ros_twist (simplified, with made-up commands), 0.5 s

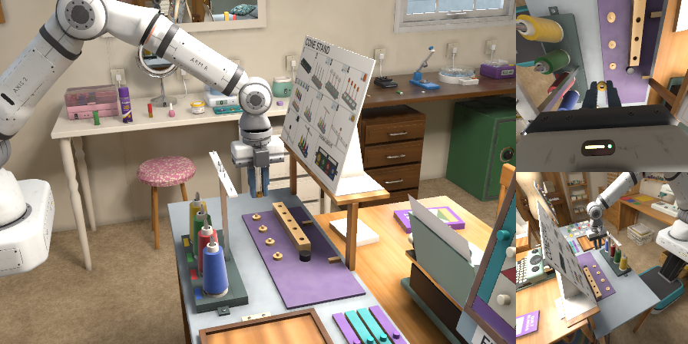R 652 -164 190, 0 0 -100, 100 -6 0, 17. Camera 355 -1150 671, 27 88 -39, 95 -30 -3

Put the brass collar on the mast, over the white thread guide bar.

twist: {linear: {x: -0.104, y: 0.008, z: 0.191}, angular: {x: 0.00, y: 0.00, z: 0.00}}
gripper: {position: 0.013}
